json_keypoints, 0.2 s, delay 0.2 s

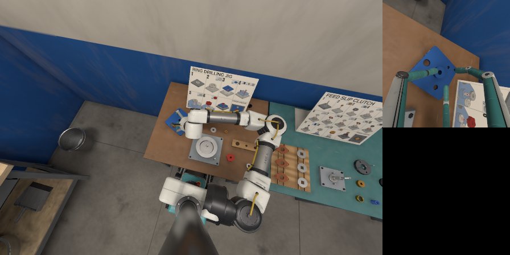R 436 203 102, 44 45 -77, 90 -26 36, 52, tips 0 -32 199, 29 17 199, -28 16 199. Base. Camera 86 13 954, 34 11 -93, 30 -95 0
{"arm": {"points": [382.5, 148.8, 194.4, 403.6, 212.2, 88.4, 468.1, 193.7, 114.7], "thumb": [0.0, -32.2, 199.1], "index": [28.9, 16.6, 198.9], "middle": [-27.5, 15.7, 198.9]}, "base": [0.0, 0.0, 0.000]}

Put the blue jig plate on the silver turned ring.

{"arm": {"points": [391.8, 158.0, 193.3, 403.4, 214.2, 81.1, 473.9, 196.4, 105.8], "thumb": [0.0, -34.5, 199.6], "index": [30.1, 17.5, 199.9], "middle": [-30.3, 17.8, 199.3]}, "base": [0.2, 0.1, 0.000]}
